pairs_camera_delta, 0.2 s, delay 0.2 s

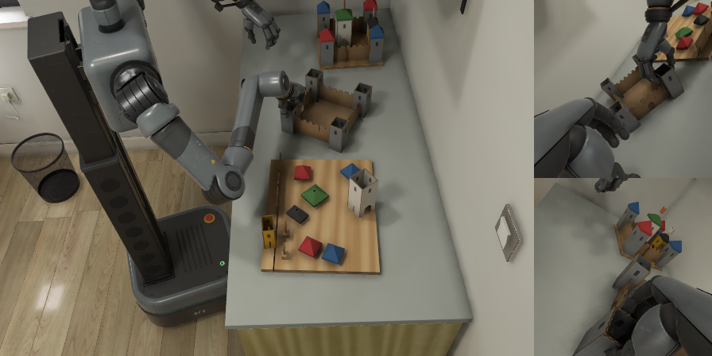R 77 -227 1654, 7 63 78, 53 -68 50, 38, tips 16 19 123, 26 73 125, 6 74 124, -14 43 56. L -20 -469 1740, 9 63 77, -85 -35 39, 45, tips 17 -16 123, 26 -78 124, 6 -78 124, -15 -78 121. Base. Camera 1232, -8 -63 -77

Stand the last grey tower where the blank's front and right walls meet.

R: position x=+0 y=+0 z=+0 rotation rx=+0.0 ry=-0.1 rz=+0.1 grip=+4 thumb thumb_x=+0 thumb_y=-2 thumb_z=+0 index index_x=+0 index_y=+3 index_z=+0 middle middle_x=+0 middle_y=+3 middle_z=+0 ring ring_x=+0 ring_y=+0 ring_z=+0 | L: position x=+1 y=+0 z=+0 grip=+1 thumb thumb_x=+0 thumb_y=+0 thumb_z=+0 index index_x=+0 index_y=+0 index_z=+0 middle middle_x=+0 middle_y=+0 middle_z=+0 ring ring_x=+0 ring_y=-1 ring_z=+0 | base forward=+0 left=+0 turn_left=+0.0
